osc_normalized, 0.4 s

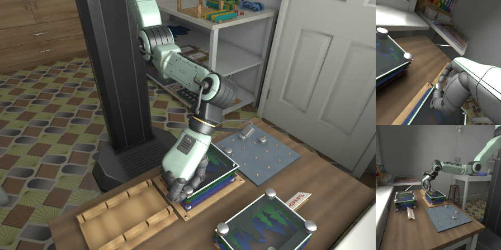R 736 -165 788, 0 0 -100, 23 -97 0, 12, tips 23 34 129, 24 78 131, 8 54 84, -13 50 75. Base. Camera 1058 -388 1304, -65 45 -61, 57 83 1

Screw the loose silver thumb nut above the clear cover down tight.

[0.000, 0.000, 0.000, 0.000, 0.000, 0.000, 0.87, -0.099, 0.022, -0.001, 0.085, -0.037, 0.001, 0.000, 0.000, 0.000, 0.000, 0.000, 0.000, 0.000, 0.000, 0.000]
